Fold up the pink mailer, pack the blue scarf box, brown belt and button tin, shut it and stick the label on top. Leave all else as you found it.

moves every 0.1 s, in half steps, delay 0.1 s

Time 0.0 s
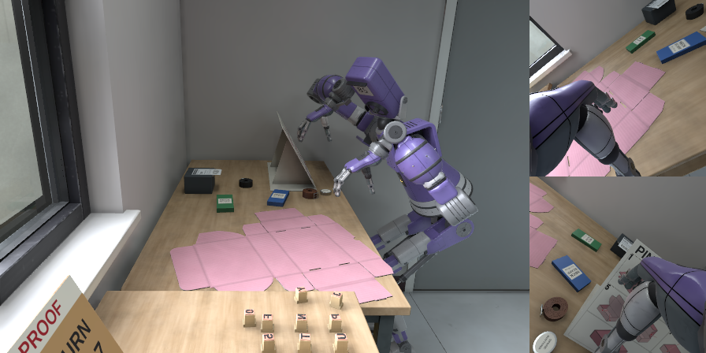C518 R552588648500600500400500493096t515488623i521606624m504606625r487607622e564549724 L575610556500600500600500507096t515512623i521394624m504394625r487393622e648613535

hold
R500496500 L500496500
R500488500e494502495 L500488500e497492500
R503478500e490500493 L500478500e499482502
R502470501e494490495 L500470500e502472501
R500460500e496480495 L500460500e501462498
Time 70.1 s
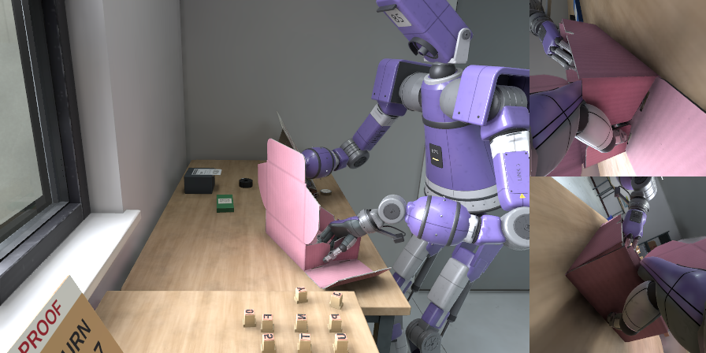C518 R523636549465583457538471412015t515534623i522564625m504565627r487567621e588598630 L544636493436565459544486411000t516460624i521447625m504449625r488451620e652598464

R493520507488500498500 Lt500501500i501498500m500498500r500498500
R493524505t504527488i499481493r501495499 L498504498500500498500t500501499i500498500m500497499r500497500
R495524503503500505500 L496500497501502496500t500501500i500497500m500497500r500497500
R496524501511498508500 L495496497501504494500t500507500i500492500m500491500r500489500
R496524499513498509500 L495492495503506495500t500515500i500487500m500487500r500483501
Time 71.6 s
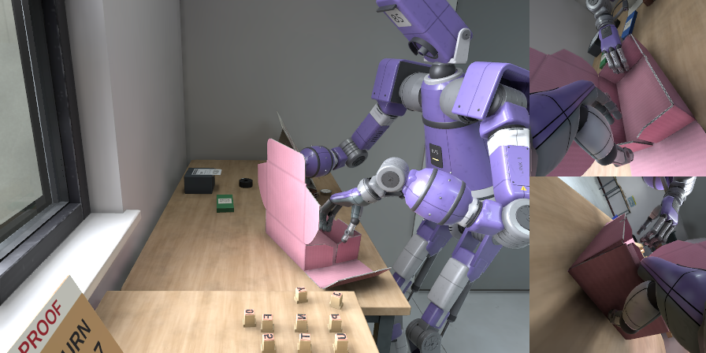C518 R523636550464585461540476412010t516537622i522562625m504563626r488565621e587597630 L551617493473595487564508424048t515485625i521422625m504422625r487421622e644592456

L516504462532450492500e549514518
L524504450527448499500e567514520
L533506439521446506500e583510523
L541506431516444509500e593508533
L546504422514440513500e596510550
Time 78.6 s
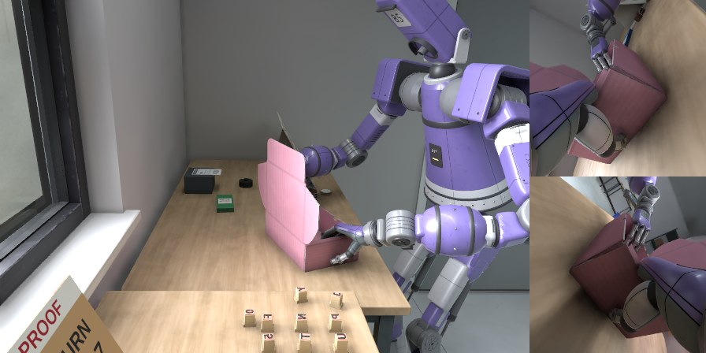C518 R522636550464585463539478411004t515539622i520558625m504559626r488563621e587597631 L548636493445583503539529412020t515463622i521427625m504427626r488427622e652588451

Lt503487495m500513496
R486508499499502504500 L486502487498500502500t503486494i500513497
R468506498499504504500 L460504484492502500500t503483493i499516496m500515495r500506498
R450504496501506504500 L440504482490504498500t503482493i499516496r500506498
R444502497501506504500 L432504484492506498500t503481492i499517496m500515495
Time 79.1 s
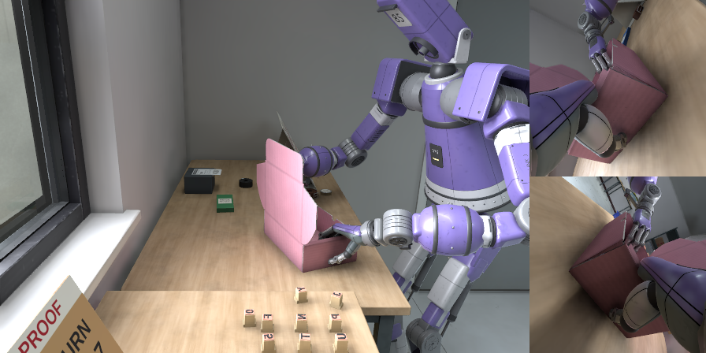C518 R519636549463586464538478410004t515540622i520558625m504559626r488563621e583597628 L544636491446584501537525411018t516462621i521429625m504429626r488429622e645589452

R445500497499506504500 L432504484494504499500t503480491
R448500496497508504500 L434504483494504499500t503479491i499517495m501515495
R448500496497508504500 L434504483496504501500t503478490i499517495m501515495r500505499
R448500496499508504500 L434504483498502502500
R446500493499508504500 L434504483498502502500
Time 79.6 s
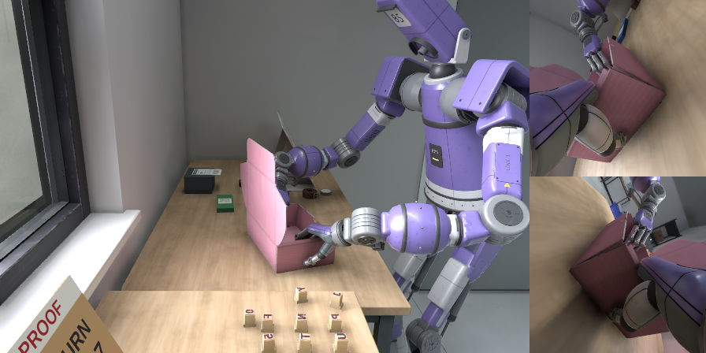C518 R506636548461586467533479408004t515540622i520558625m504559626r488563621e576595621 L527636488447585502531521407014t516460621i521431625m505431626r487431621e627589456

R446500493497508504500 L432504482498504502500
R458500496497506504500 L448504485
R478500500499504504500 L471504490
L491504494500498502500
hold
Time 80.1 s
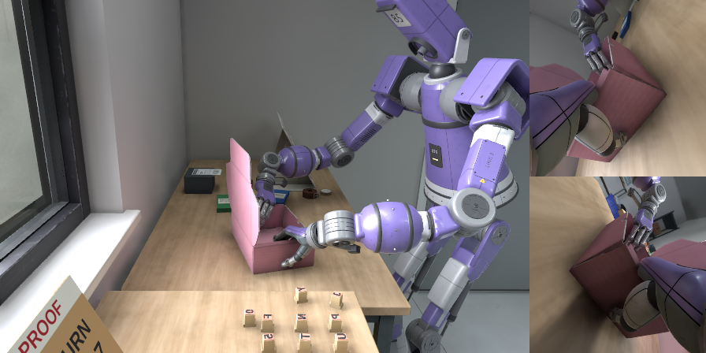C518 R497636547459586469529480406003t515540622i520558625m504559626r488563621e571594617 L515636486448585504527521406013t516460621i521432625m505432626r487431621e616588461

Rt503526487m500487493r499498500
Lt504477489i500516495m500515495
hold
Lr500504500
Rm501487494r500497499
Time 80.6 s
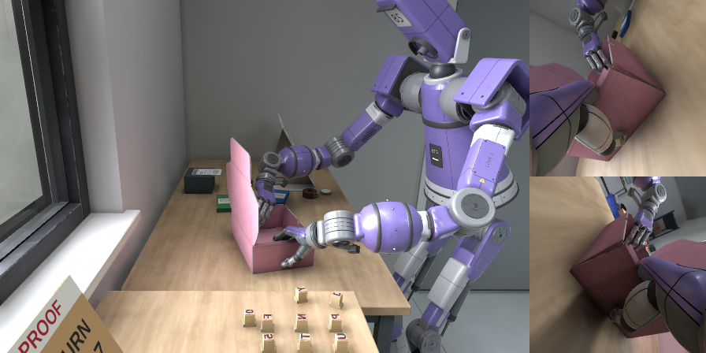C518 R497636547459586469529480406003t515540622i520557625m503559626r487563621e571594617 L515636486448585503528520406007t516459621i522437624m504436625r487433621e616588461

hold
R495500503490502500500 L499502496509498506500t504477489i499512496r501504499
R494498507478502498500 L497500493521500508500
R495504505478502498500 L497506493521500508500
R495510503486502499500 L497514495515500507500
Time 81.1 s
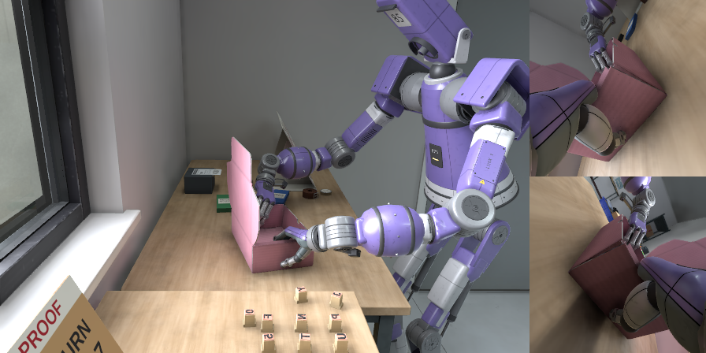C518 R497636547461584461527470408004t514538622i520556624m503558626r487563621e572594616 L515636486445583510528530409007t516459621i522438624m504436626r488433621e617589462

R497516504488500500500i500487494m501489494 L499518496511500506500
R498520502487498502500 L498524498509500506500i499510497r500505499
R498522500495496503500t505528486i500485493m501488494r501495498 L498526500502502502500t503475488i499513495
R498524498505496505500 L498526502494504501500
R499524496511494508500 L497526505490506500500
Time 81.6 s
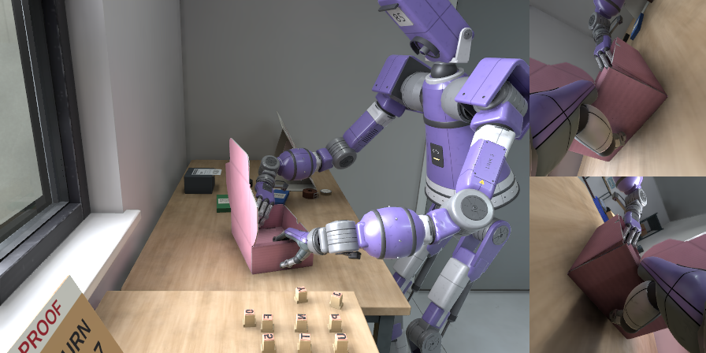C518 R496636547460584464526472407003t514538622i523555624m503558626r487563621e572594615 L515636486447584508530528409005t515459621i521440623m504437625r488434622e616589463

R500524492511496508500 L496526507486504499500
R494504499498500498500 L494504499502500500500
R494504501495502497500
hold
R498504500
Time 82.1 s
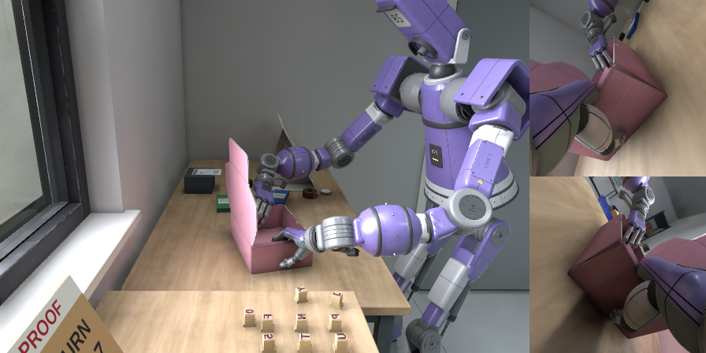C518 R496636547462585465526473407003t514539622i523555624m503558626r487562621e571594616 L515636486448585508529527408005t515459621i521440623m504437625r488434622e616588462

hold
hold
R496506501495500505500 L496504497505500507500
R496508501494498509500 L495504495508500512500
R496510501 L495508497508500510500
R496512501495500505500 L495514497509502508500
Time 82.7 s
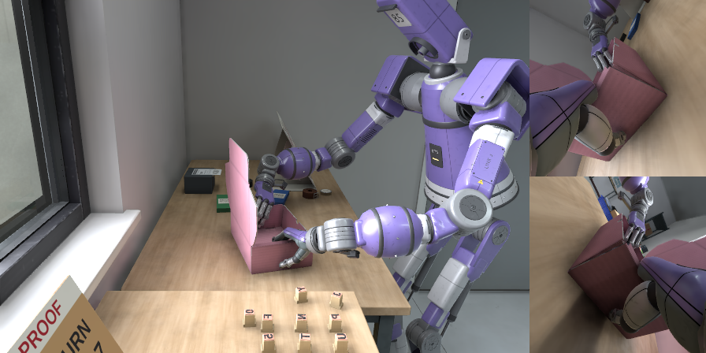C518 R496636547460584463527473408003t515538622i523555624m504558626r487562621e571594615 L514636486445583510529530409005t515459621i521440623m504438625r488434622e616589463

R496514501 L494518499511502508500i499510496m500510496r500505499
R496516501 L494524499511502508500
L494524501503504505500
R496518499499498506500 L494524501493504503500
R496518499503498507500 L493526505487504502500
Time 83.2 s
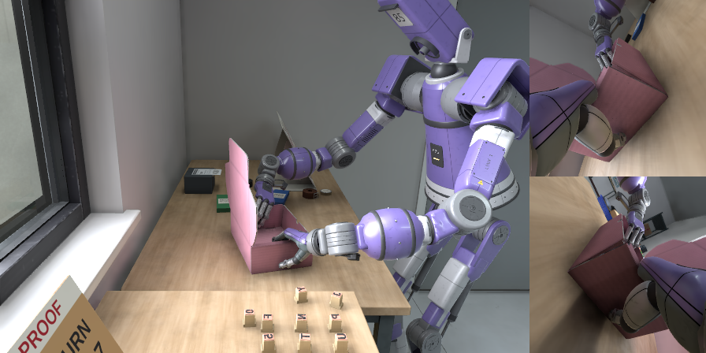C518 R496636547460584463526472408003t515538622i523555624m504558626r487562621e571594615 L514636486445583511530531410005t515460621i521441623m504439625r488435622e616589463

R496520497503498507500t503522491i497488495m501490496r501497499 L493526507485504501500t503480491i499508497m500507497
Rt501509497i499496498m500496498r500499500 L492526509t501493497i500503499m500503499r500501500
R496522497497500505500t500499500i501500500m500501500r500501500 L492526509499502506500t500502500i500499500m500499500r500499500
R496522497495500505500t500499500i501501500m500501500r500502500 L492526509503500507500t500502500r500498500
R496522497495500505500t500498500i501502500m500502500r500502500 Lt500502500i500498500m500498500r500497500
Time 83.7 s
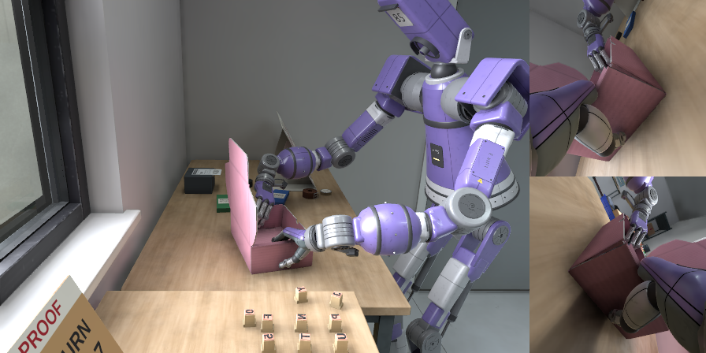C518 R496636547459584464527474407006t515536623i523557624m504559626r487563621e571594615 L514637486447584508528526407007t514462621i521440623m504439625r488435622e615589463

R498524498495500503500t500499500i500502500m500502500r500503500 L493524507501498504500m500498500r500499500
Rt500496500i500505500m500506500r500505500 L495524505501500504500
R498522498497500504500t501494501i499506501r500503500 L495524505501500504500t501498500
R498522498t501493501i498505501m500504499r500501500 Lt501497499
R498522500507500507500t501496501i498503500r500498500 L498522502490498500500t501496499
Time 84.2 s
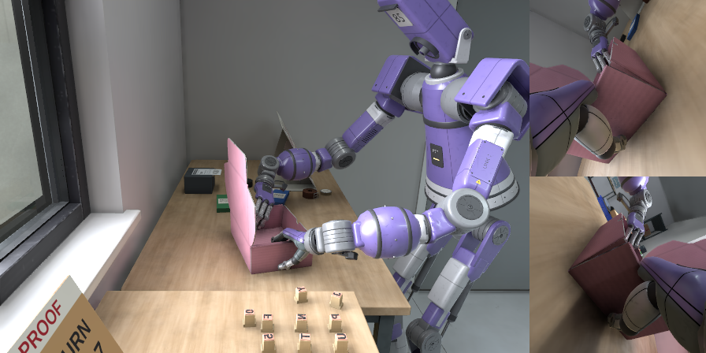C518 R496637546460583462527471408020t515529623i523563625m504565626r487568621e571595614 L514637487445583511527530409013t514466622i521439623m504436625r488434622e614589464

R498520502516498509500t500499501i498502500 L498520500480498498500t501495499
R497520504522498511500 L496520499474500497500t501495499
R497518504524500511500 L496520499472500496500
R498520502516500509500 L498518500480498498500i500502500
R498520498 L498520502490498500500t500499500i500503500
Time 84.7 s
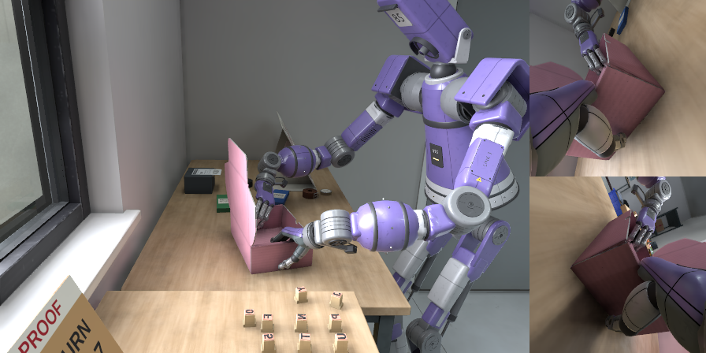C518 R495637548456586475528486405022t515528624i521565625m504566625r487566621e570593616 L514637486449586497528514405008t515461621i521438623m504436625r488434622e614587461

Lt500502500
R500520498503502505500 Li500504499
Li500505499
Li500505498
Rt500497500i500503500m500502500r500502500 Lt500503501i500503499m500498500r500498500
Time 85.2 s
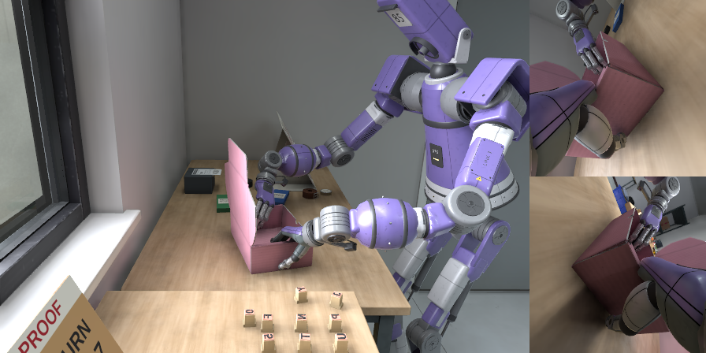C518 R495637548456586475528487405022t515528624i521565625m504566625r487566621e570593617 L514637486449586497528513405010t515462621i522439624m504436625r488434622e614587461

R499514496497500504500t500495500i500505500m500505500r500506500 L497520504498498502500t500513502i500493500m500491500r500492500
R501504496490500500500 L497518504500498502500t500515502i499489501
R501486496490500498500r500503500 L497516504499498504500t500513502i499486501r500495500
R500462498493500496500 L497514504501498504500i500493501
R502434500498500491500 L498512502501498504500t500504501i500498501
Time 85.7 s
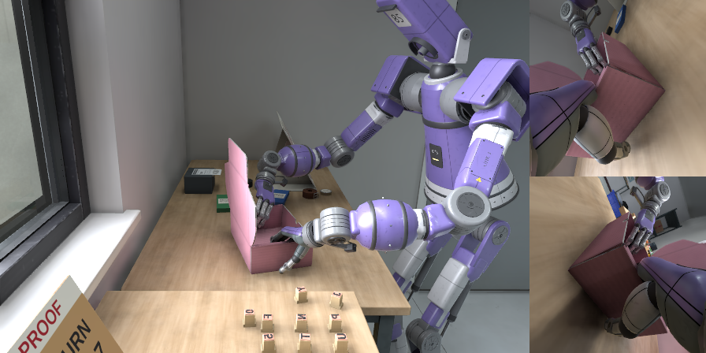C518 R496633547458586469528480406031t515524624i521570625m504571625r487571621e570593617 L514637486448586500528516405036t515478624i521426624m504427625r488426622e615587462

R505418505504498489500t500498500i500502500m500502500r500501500 L498510502504498503500t500499501i500500501m500502500r500502500
R512422513507498487500t500492500i500508500m500507500r500507500 L498508502504500503500i500503500r500503500
R522434525509498487500t500487500i500513500m500512500r500513500 L500500502504500503500t501494499i500502500m500501500e504498499
R534454542508500489500t500483500i500517500m500516500r500515501 L500486502502498500500t500499500i500501500m500501500e504492491
R546470556506502489500t500483500i500516500m500516500r500516500 L500466502502500498500t500497499i500501500
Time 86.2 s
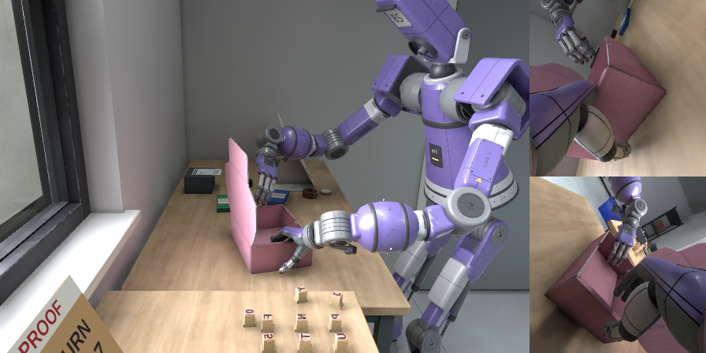C518 R502613554468592475527483405060t515509625i521585625m504585625r487585622e567587626 L513634486448585503528520406031t515475624i521428625m504429625r488429622e615587461

R556488568506502489500 L504442501504502493500t500491498i500504499m500503499
R560496577506504491500 L506422499502502488500t500502500i500502500m500501500
R563500580506504491500 L509420496501498484500
R563500582506504491500 L513430488504494482500i500499501m500499501
R563500580506504491500 L517446479506490483500t500503501
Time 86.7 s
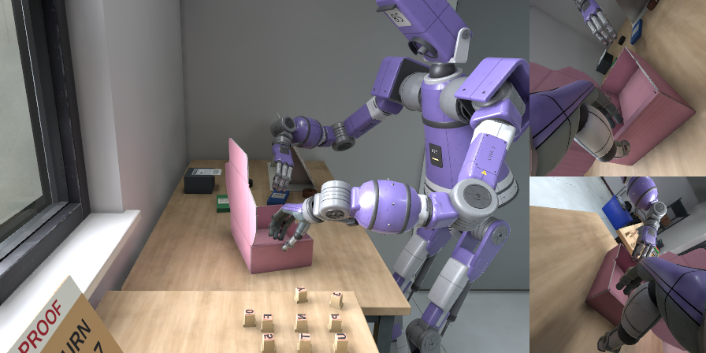C518 R517612574474595481522486403077t515500624i521593625m503593625r487593621e580583646 L516617485457590504531519407031t515476624i521430625m504430625r488429622e614579454

R562500578506502491500 L519460469507484483500
R561500580508502491500 L521474457510478482500
R561500580508504491500 L524484452512474482500
R563502582506504489500 L527490448512472482500
R563500582506504491500 L526490450510472482500
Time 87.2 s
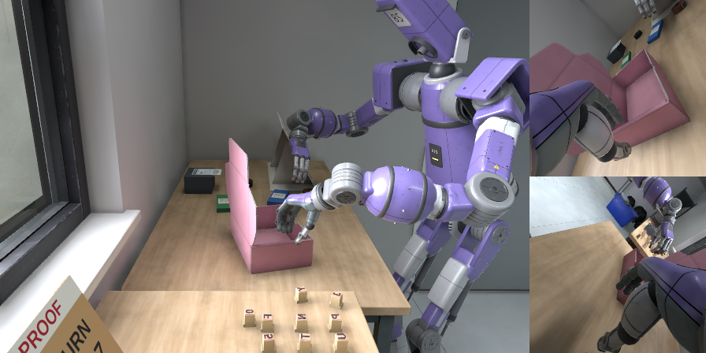C518 R535611595481597487518490402077t515500624i521593625m504593625r487593621e598573662 L522610474472596505553520418032t515477625i521430626m504430625r488429622e619575448

R561500580508504491500 L524490450510472482500
R561500580508504491500 L525490448510472482500e526480475
R563502582506504491500 L527490448510472482500
R561506580506504491500 L524490452509472484500
R558520577508504491500 L515494468506482489500
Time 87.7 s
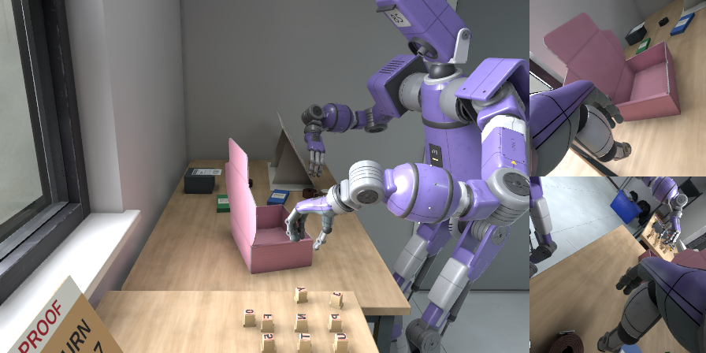C518 R552611617487599493514495401077t515500624i521593625m504593625r487593621e620571666 L530607460486599509576516436032t515477625i521430626m504430625r488429622e625570442

R555536572508504491500 L507500487
R550554567506504491500
R543566558506502493500
R531572539505502495500
R516574522
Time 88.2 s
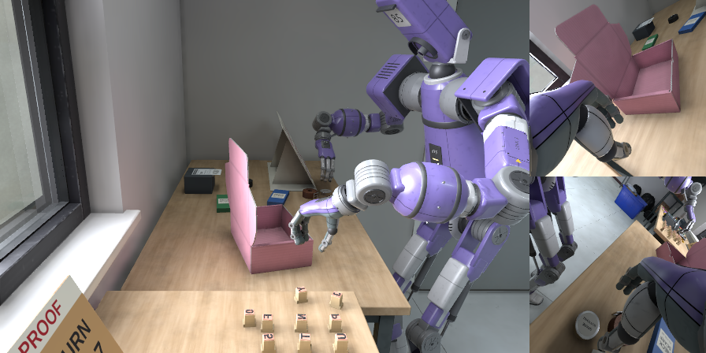C518 R564625633493600498511499401077t515500624i521593625m504593625r487593621e633573663 L531606459488599509577515439032t515477625i521430626m504430625r488429622e626570441

R505550507
hold
R500502500
hold
hold
R502510500500500498500
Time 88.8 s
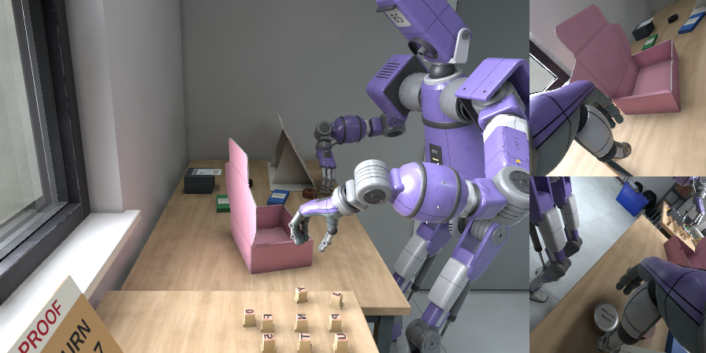C518 R565632634494600499511499401077t515500624i521593625m504593625r487593621e633574662 L531606459488599509577515438032t515477625i521430626m504430625r488429622e626570441

R502522500
R500530500502500498500
R500532500
R500522500
hold
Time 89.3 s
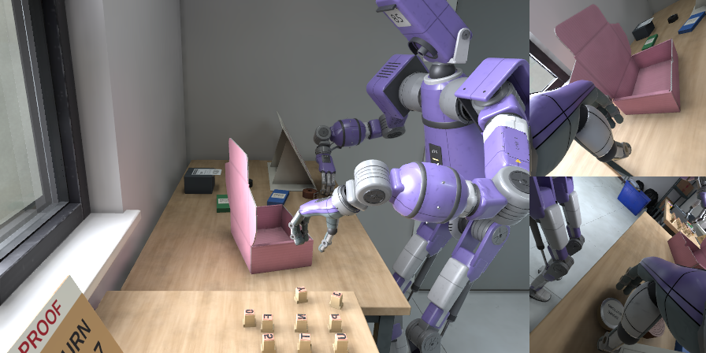C518 R565638634495600500511500401077t515500624i521593625m504593625r487593621e632576661 L531607459488599509577515438032t515477625i521430626m504430625r488429622e626570441

hold
Rt500502500i500497500m500498500r500497500
Rt500508500i500491500m500492500r500492500
Rt500512500i500487500m500488500r500488500
Rt500512500i500487500m500488500r500488500
Rt500511500i500488500m500488500r500488500
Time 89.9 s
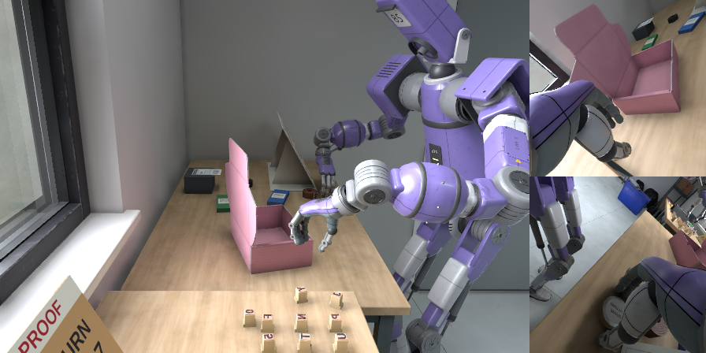C518 R565638634495600500511500401055t515511625i521580625m504582625r487582621e632576661 L531607459488599509577515438032t515477625i521430626m504430625r488429622e626570441

Rt500510500i500495500m500490500r500490500
Rt500509500i500495500m500495500r500495500
Rt500499500i500499500m501500500r500495500
Rt500503499i500495499m501499499
Rt501509498i500493499m500497499
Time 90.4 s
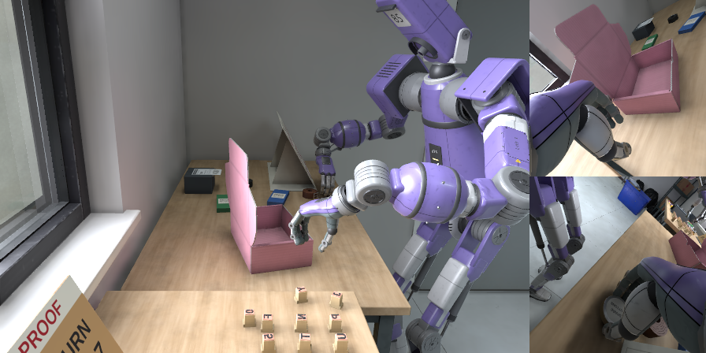C518 R565638634495600500511500401044t515516625i521575625m504575626r487572621e632576661 L531607459488599509577515438032t515477625i521430626m504430625r488429622e626570441

Rt501513498i500492499
Rm500497499
Rt501514498i500490498m500494499r500497500
hold
Rr500497500
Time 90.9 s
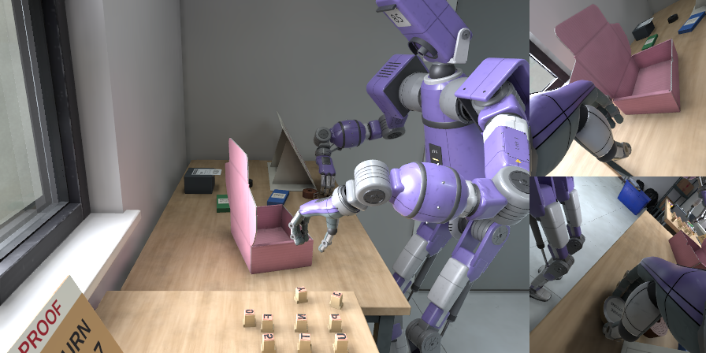C518 R565638634495600500511500401041t515518624i522573625m504573625r487568621e632576661 L531607459488599509577515438032t515477625i521430626m504430625r488429622e626570441

hold
hold
R500482500
R500460500t500510498i499493499m501496499
R500436500
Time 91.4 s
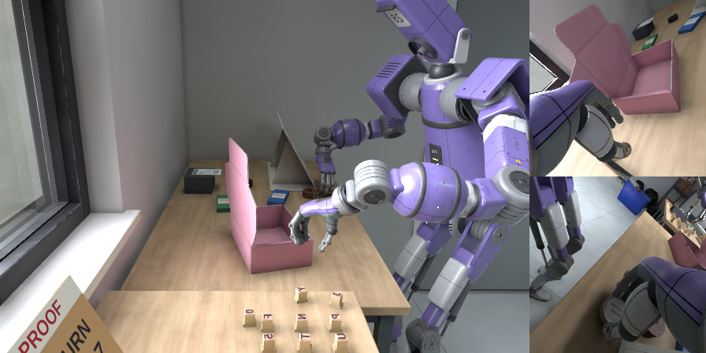C518 R565634634495600500511500401040t515517624i522573625m504573625r487567621e633575662 L531607459488599509577515438032t515477625i521430626m504430625r488429622e626570441

R498418498
R496416491t501511499
R490424480500498500500t501513498i499492499
R480442459t501514498m500495499
R468458438498496500500t501515498i499491499
